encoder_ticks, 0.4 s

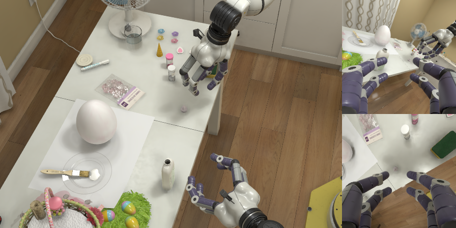R joints 95 19 -92 79 -94 77 14, 864 -61 155, 24 12 -96, -65 -71 -25, 55, tips 29 -43 234, 29 38 234, -29 38 234, -29 -38 234. L joints 68 76 -83 111 -27 13 -141, 774 359 175, 64 -72 -27, -60 -68 41, 81, tips 29 56 234, 29 -50 234, -29 -50 234, -29 50 234. Torso joints 561. Camera 700 1245 1670, 13 -59 -79, -98 -18 -3
3132,2266,998,2942,981,2930,2202,55,29,-43,234,29,38,234,-29,38,234,-29,-38,234,2816,2914,1099,3314,1739,2192,439,81,29,56,234,29,-50,234,-29,-50,234,-29,50,234,561

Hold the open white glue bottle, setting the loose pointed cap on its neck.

3125,2260,991,2937,960,2905,2091,35,29,-35,233,29,31,233,-29,31,233,-29,-31,233,2656,2902,1232,3352,1775,2070,333,91,29,58,234,29,-59,235,-29,-59,235,-29,59,235,561
